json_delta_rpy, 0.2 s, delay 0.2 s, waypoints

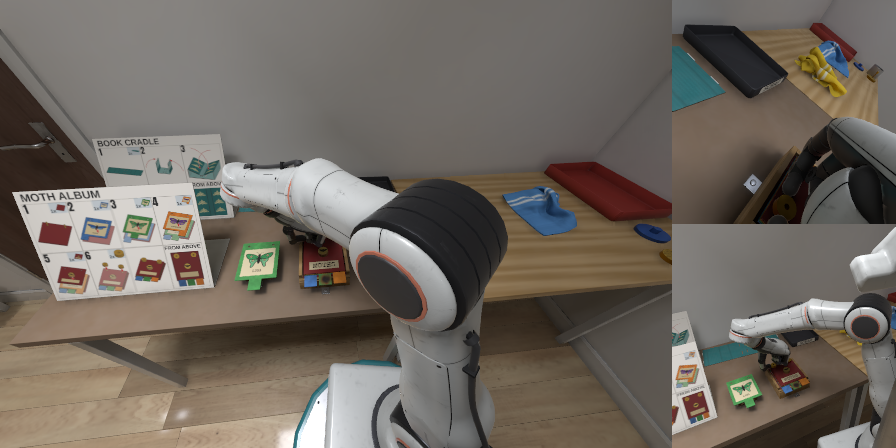R 484 268 58, 3 1 -100, 33 -94 0, 13, tips 26 41 154, 25 90 156, 9 62 91, -14 58 82, -31 59 74. Base. Camera 22 163 594, 71 4 -70, 6 -100 0

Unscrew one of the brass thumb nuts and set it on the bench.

{"arm": {"position": {"x": -0.1, "y": 2.0, "z": -2.0}, "rotation": {"roll": -0.6, "pitch": 1.1, "yaw": -42.7}, "grip": 0.00, "thumb": {"thumb_x": -0.8, "thumb_y": 10.2, "thumb_z": -2.7}, "index": {"index_x": 0.5, "index_y": -6.3, "index_z": -2.3}, "middle": {"middle_x": -0.2, "middle_y": 0.4, "middle_z": 8.5}, "ring": {"ring_x": 0.1, "ring_y": -0.3, "ring_z": 6.5}, "little": {"little_x": 1.7, "little_y": -2.0, "little_z": 6.2}}, "base": {"forward": 0.9, "left": -0.1, "turn_left": 0.0}}
